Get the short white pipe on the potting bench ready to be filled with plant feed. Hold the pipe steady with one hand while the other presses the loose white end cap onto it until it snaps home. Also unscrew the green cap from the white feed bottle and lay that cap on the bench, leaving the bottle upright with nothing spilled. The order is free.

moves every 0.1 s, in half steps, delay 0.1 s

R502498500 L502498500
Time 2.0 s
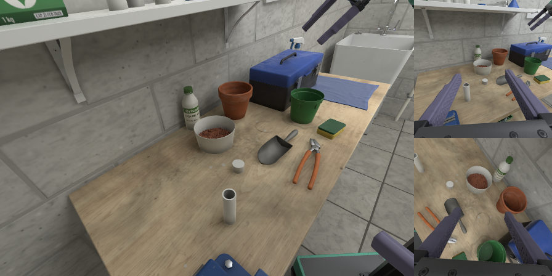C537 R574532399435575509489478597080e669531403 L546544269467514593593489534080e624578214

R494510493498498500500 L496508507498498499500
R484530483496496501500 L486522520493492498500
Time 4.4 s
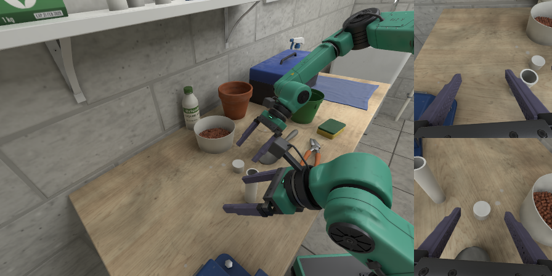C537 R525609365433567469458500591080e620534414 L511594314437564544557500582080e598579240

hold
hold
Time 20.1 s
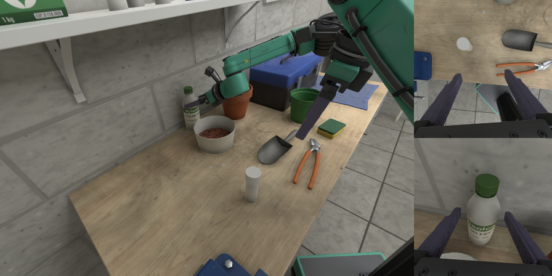C537 R479593430430547553561500580080e588531397 L550563332480597514556500583078e571538261

R477524516500500502500
R484514512
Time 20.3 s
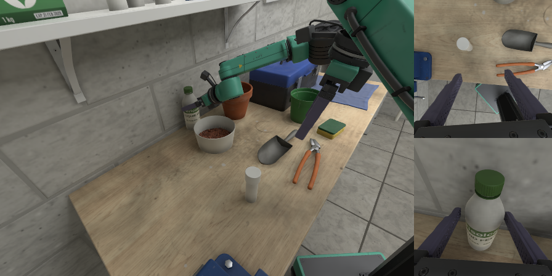C537 R475596432430547553561500580080e583535392 L550563332480597514556500583078e571538261

R495506505
R502500500
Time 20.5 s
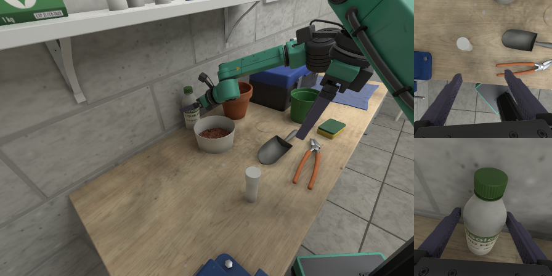C537 R473598434430547554561500579080e581539387 L550563332480597514556500583078e571538261

hold
R505496497500500500494
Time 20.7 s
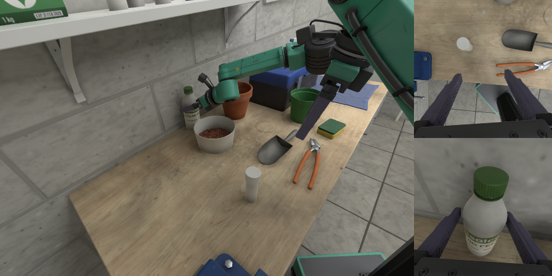C537 R473598434430547553561500580080e580540386 L550563332480597514556500583078e571538261

hold
hold
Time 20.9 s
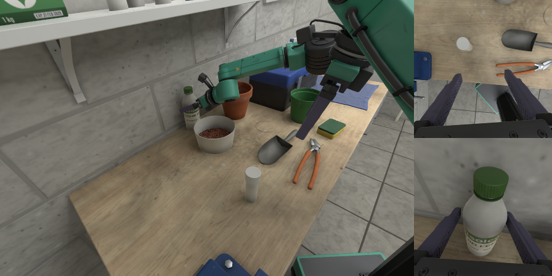C537 R473598434430547553561500580074e580540386 L550563332480597514556500583078e571538261

R505496497500500500494
hold
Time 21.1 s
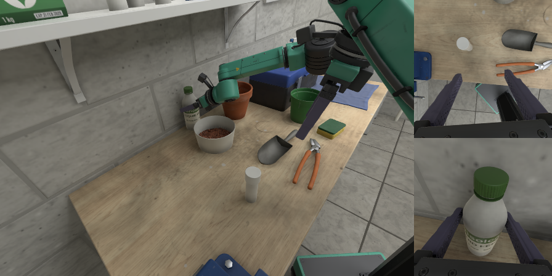C537 R473598434430547554561500580068e580540386 L550563332480597514556500583078e571538261

R505496497500500502494
hold
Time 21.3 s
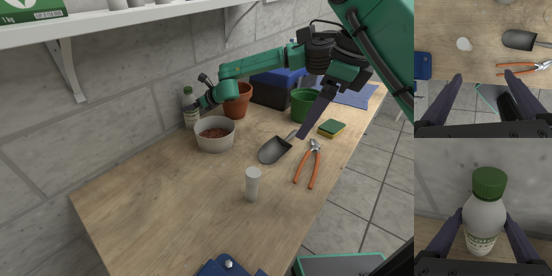C537 R473598434430547553561500580065e580540385 L550563332480597514556500583078e571538261

R505496497500500500494
hold
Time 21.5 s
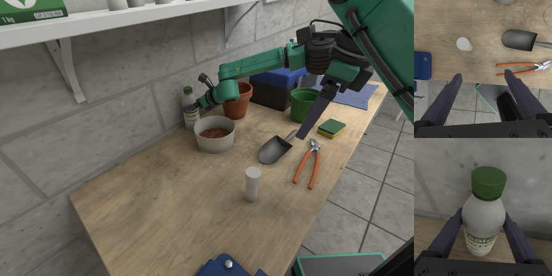C537 R473598434430547553561500580064e580540386 L550563332480597514556500583078e571538261

R505496497500500500494
hold
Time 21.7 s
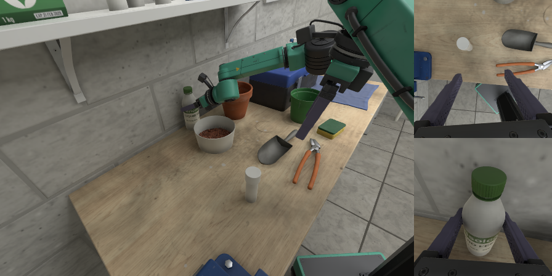C537 R473598434430547553561500580064e580540385 L550563332480597514556500583078e571538261

hold
hold
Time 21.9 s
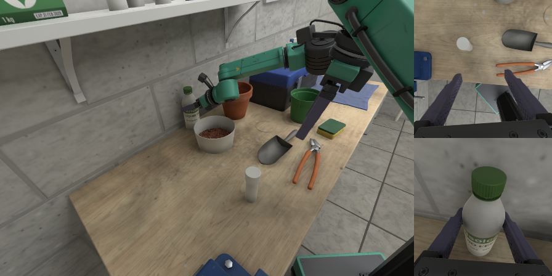C537 R473598434430547553561500580064e580540385 L550563332480597514556500583078e571538261

hold
R509494496
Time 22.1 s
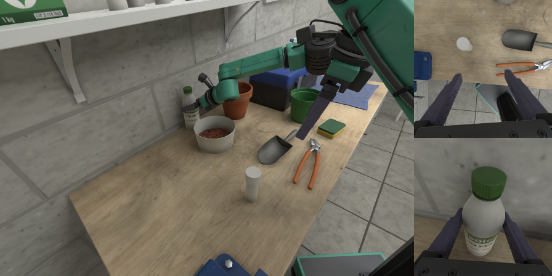C537 R473598434430547553561500580064e580540385 L550563332480597514556500583078e571538261

hold
hold
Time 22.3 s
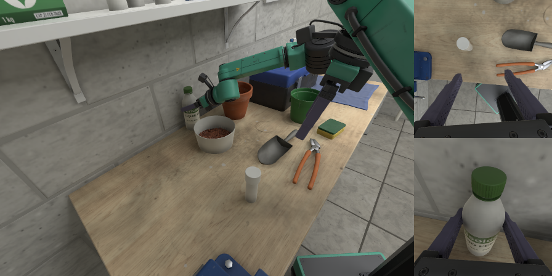C537 R473598434430547553561500580064e580540386 L550563332480597514556500583078e571538261

hold
R507472494500496500500
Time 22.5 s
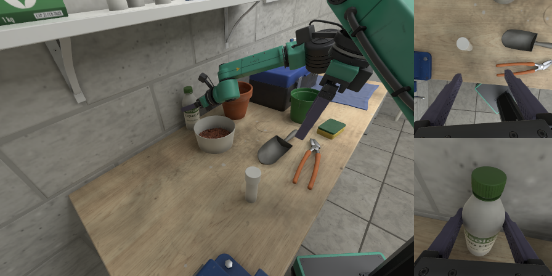C537 R473598434430547553561500580064e580539387 L550563332480597514556500583078e571538261

R508446492500492500500
R512422489500484500500
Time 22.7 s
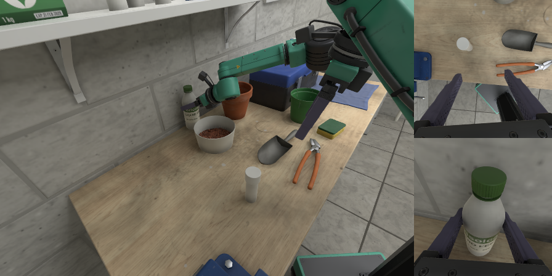C537 R473595434429547552559500581064e581538388 L550563332480597514556500583078e571538261

R513406484500476502500
R512402481500470502500
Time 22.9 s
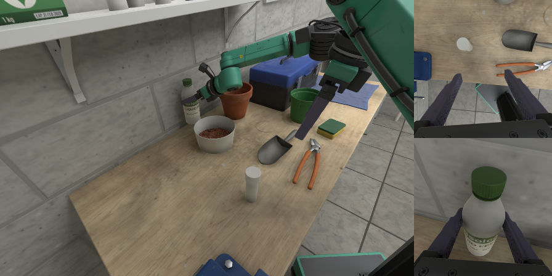C537 R474587433426548547554500584064e585533394 L550563332480597514556500583078e571538261

R513406476500466502500
R522420464500464502500
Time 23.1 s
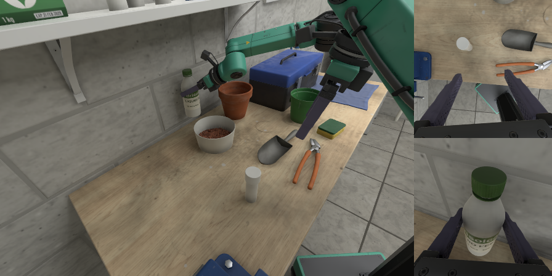C537 R475577431421548538544500590064e591530400 L551563333480597514556500583078e571538261

R535438448500462502500 L501498498499508502500
R550464428500464502500 L503498497491540506500e495466487
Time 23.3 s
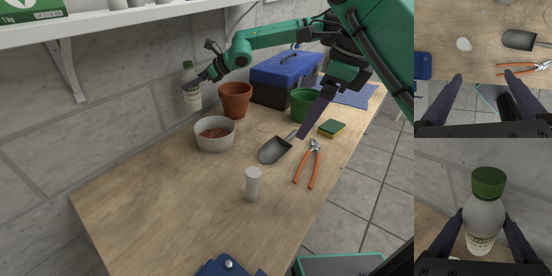C537 R478570427417548528532500595064e597528405 L550563333480597514557500582078e571538261

R561482413501464504500 L505498497484574510500e491436471
R567494405500464502500e537508518 L503498495483590513500e496436474
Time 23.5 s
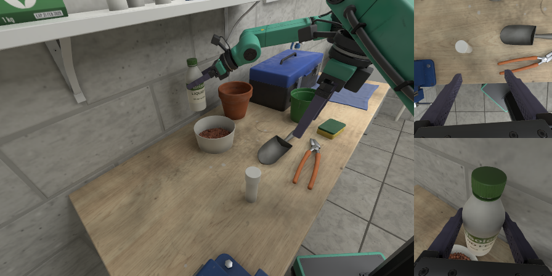C537 R483568419414547517519500598064e605528409 L550563333480597513572506569078e571535260

R569496405500466500500 L503498495483594513500
R569496405498466500500 L503498495481596513500
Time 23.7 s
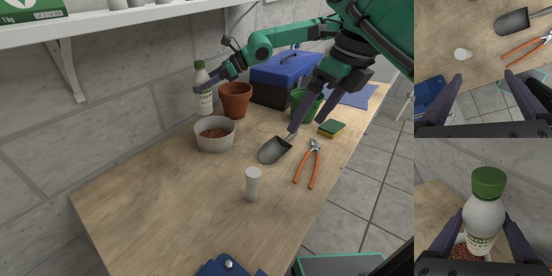C537 R490568410412547506506500600064e612529412 L550563332480597513590513541078e570528257

R568496407499466502500 L501498498481596513500
R568496407500464502500 L502498500481594513500
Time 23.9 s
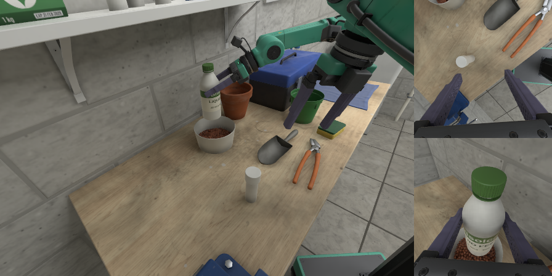C537 R497568400412547495494500600064e619529414 L551563332480597514598520505078e570526256

R570498406500464500500 L503498497481594513500
R570498406500466500500 L503498495481596513500
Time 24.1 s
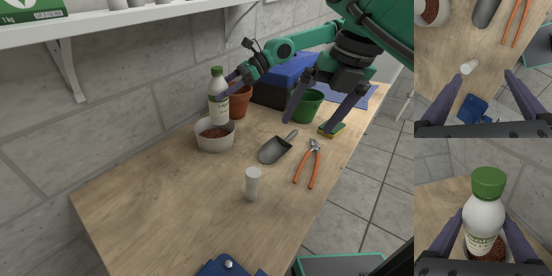C537 R504568390413547484481500598064e625530415 L550563333480597514592524470078e570525255

R569500405500466502500 L503498497481596513500
R568512407500464502500e529512499 L503498497481594513500
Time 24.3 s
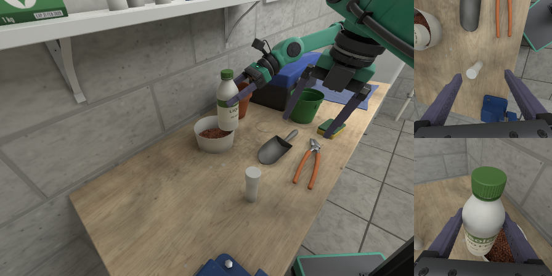C537 R511569381416547473470500595064e629531415 L550563332480597514575524438078e570524255

R565524412498462500500e522516497 L501498498481594513500
R562534417498462500500e518516498 L502498500479594514500
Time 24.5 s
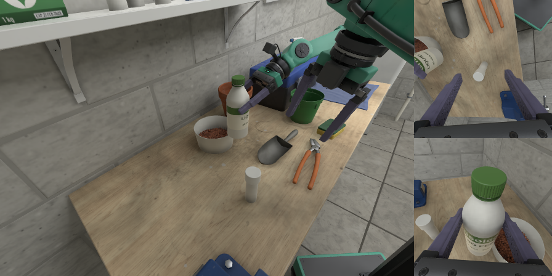C537 R518571371420547462457500590064e633531415 L551563332480597514547522415078e570524255

R561538421500464502500 L504498499479596514500
R563540421500464502500 L503500497481596513500
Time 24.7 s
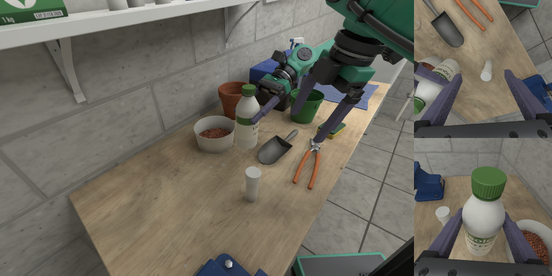C537 R524575363426547451445500584064e635533415 L550563333480597513514516402078e571523255

R563540421500464500500 L501500498482588511500
R560538425500466500500e488496503 L499502502486556503500
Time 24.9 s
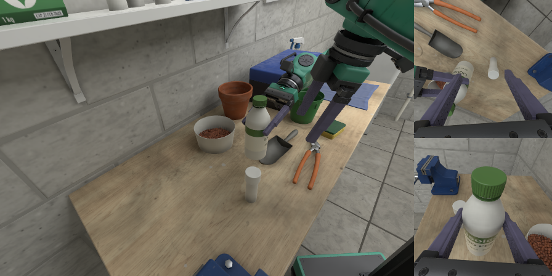C537 R530580354433546442435500576064e636534415 L550563332480597514479509403078e571522255

R555536433502468500500e482490502 L495506512490520494493
R548536445502474500500e478494501 L490510519490502486500
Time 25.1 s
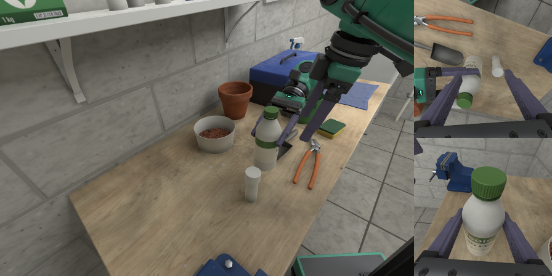C537 R536584346441547434426500567064e635534415 L550563333482598512463505407078e571522256

R537534458500480500500e477498499 L487514522487500483489
R527536469500484500500 L488514519488500484500
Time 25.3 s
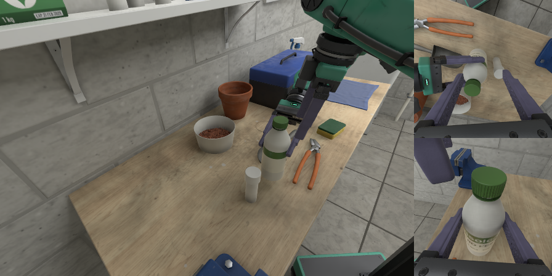C537 R540588341447547430420500560064e633534415 L548565336489599508463503407067e571522261

R519536479500488502500 L490512517491500488497
R513532486500492502500 L491508513493500489500
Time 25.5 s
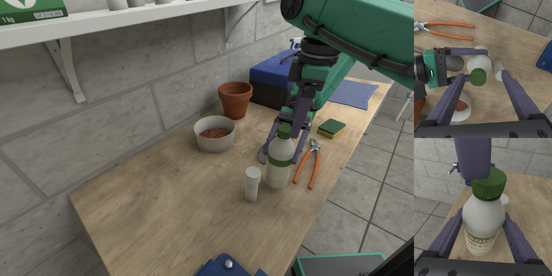C537 R542593338451547427417500556064e630534415 L547566338495600503463501407064e572522268

R510528489502494500500 L494506508496500491500
R507516494502498500500
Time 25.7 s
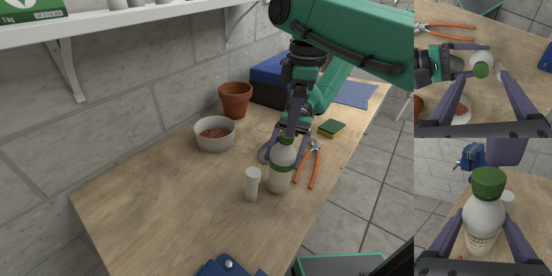C537 R543596337453547425416500554064e628534415 L546567340499600501463500407064e574522273

L502500500
hold
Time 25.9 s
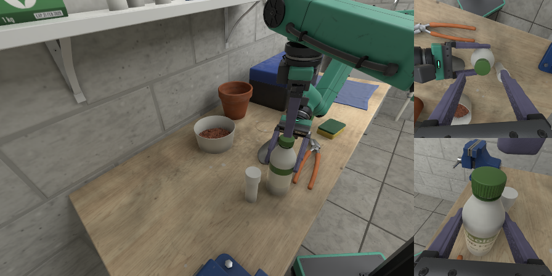C537 R544598337453547425415500553064e627534415 L545568340500600500463500407064e575522275

hold
hold
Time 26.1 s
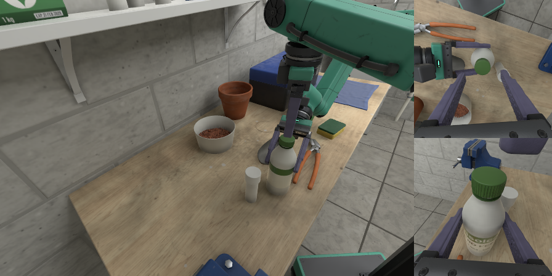C537 R544598337453547425415500553064e627534415 L545568340500600500463500407064e575522275

R502498500
R498498500
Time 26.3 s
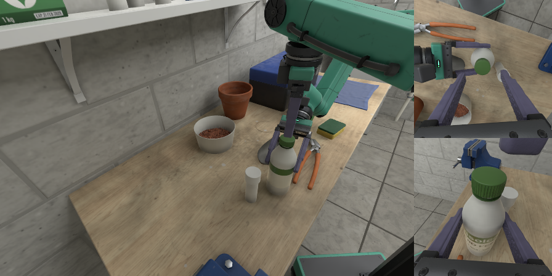C537 R544598337453547425415500553064e627534415 L545568340500600500463500407064e575522275

hold
hold
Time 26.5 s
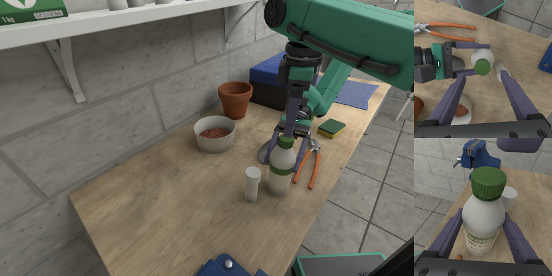C537 R543598337453547425415500553064e627534415 L545568340500600500463500407064e575522275

hold
L504514499498500500500
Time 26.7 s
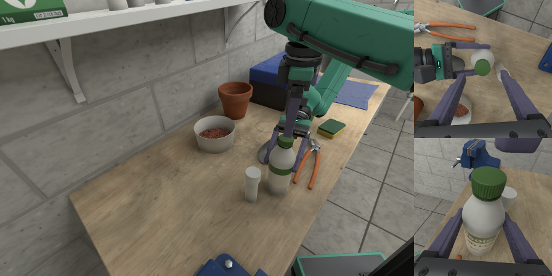C537 R543598337453547425415500553064e627534415 L545568340500600500463500407064e575522275

L504532499498500500494
L504540499
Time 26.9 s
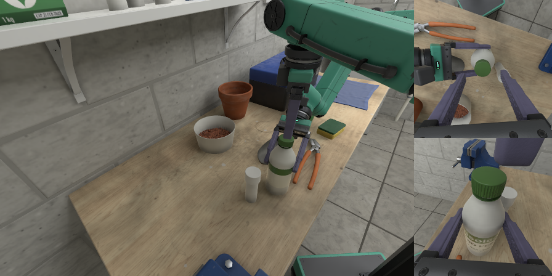C537 R543598337453547425415500553064e627534415 L545570340500600500463499407064e575522275

L501538498500500500496
L503532497
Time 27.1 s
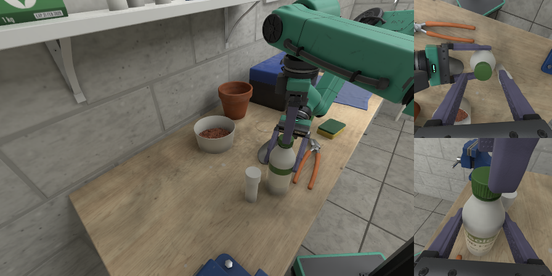C537 R543598337453547425415500553064e627534415 L545575341500600499463499407054e575524275

L503524497
L503512497
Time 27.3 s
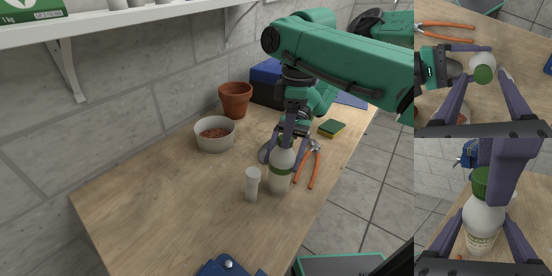C537 R543598337453547425415500553064e627534415 L545578340500600499463499407054e574526275

hold
hold
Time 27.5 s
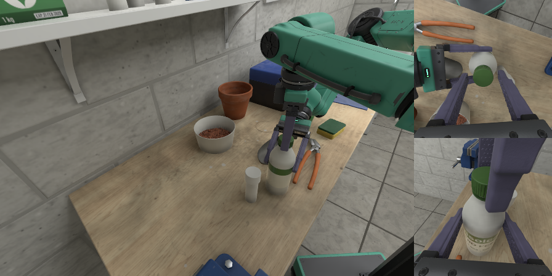C537 R543598337453547425415500553064e627534415 L545579340500600499463499407054e574527275

L503498497502500500460
L503498497502496500460
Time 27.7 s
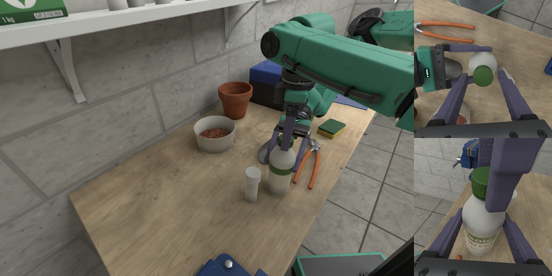C537 R543598337453547425415500553064e627534415 L545579340500600499463499407054e574527275

L503498497502478500460
L503498497500454500461
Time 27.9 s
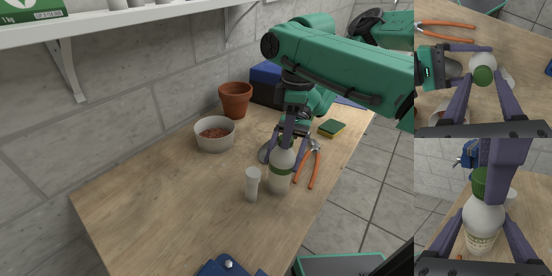C537 R543598337453547425415500553064e627534415 L545579340500600500466500406034e574527274

R502496500500502500504 L503498497500426500500
R502496500 L504496499500406500500
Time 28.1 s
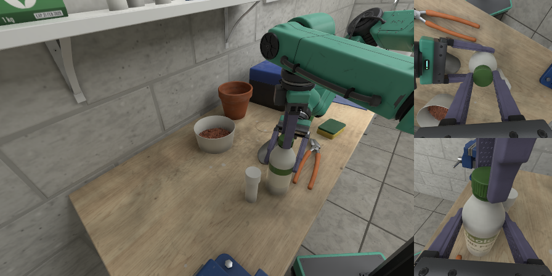C537 R543598337454547425415500552063e626534415 L545579340500600500485500401034e574527274

L504496499500396500500
L505496497500394502500
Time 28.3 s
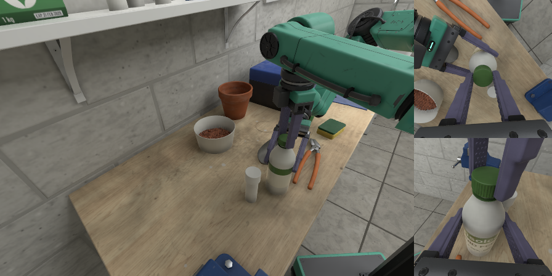C537 R543598337453547425415500553063e626534415 L545579340501600500522500402034e574527274

L503498497500396502500
L503498497500398500500
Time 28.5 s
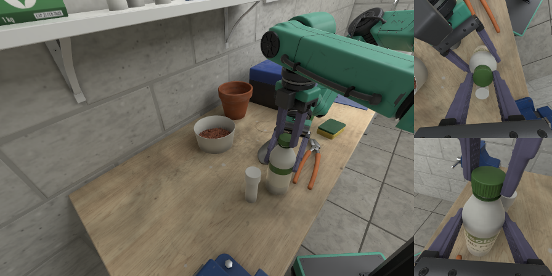C537 R543598337453547425415500553063e627534415 L545579340500600500557500418034e574527274

L503498497500396500500
L504498499500396502500
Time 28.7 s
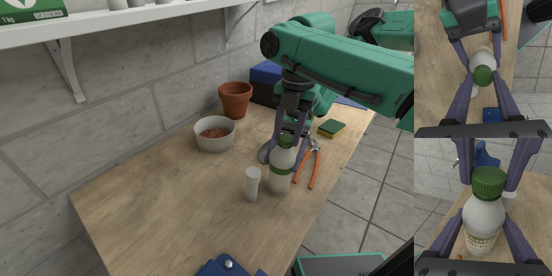C537 R543598337453547425415500553063e627534415 L545579340501600500584499445034e574527275

L504498499500396502500
L503498497500396502500
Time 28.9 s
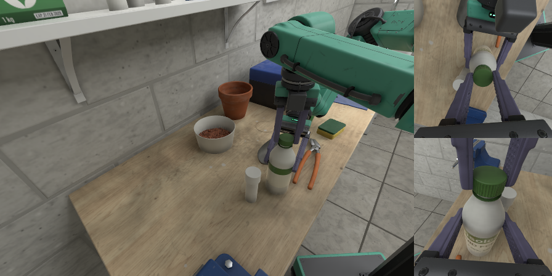C537 R543598337453547425415500553063e627534415 L545579340501600500598499481034e574527275

L501498498500396502500
L501498498500396502500
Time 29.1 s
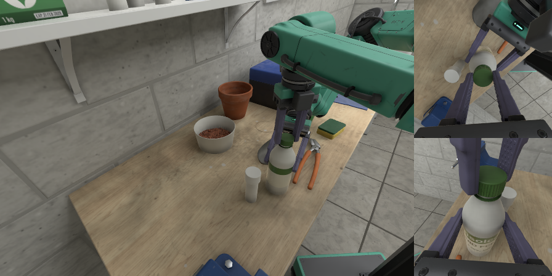C537 R543598337453547425415500553063e627534415 L546579340501600500598499519034e574527275

L501498498500396502500
L501498498500398502500e499508504
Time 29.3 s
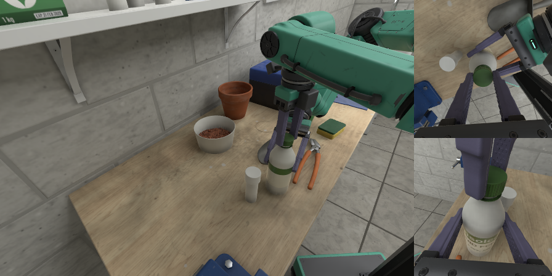C537 R543598337453547425415500553063e627534415 L545579340501600500584499555034e574527275

L501498498500398502500
L501498498500396502500
